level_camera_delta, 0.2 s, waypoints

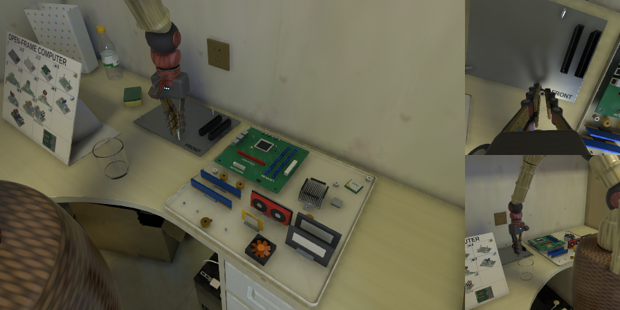R -171 540 708, 0 100 -1, 96 0 -29, 11. Base. Camera 1379, 0 68 73, 100 0 0

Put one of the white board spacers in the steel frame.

R498501503500500500498 B500500500
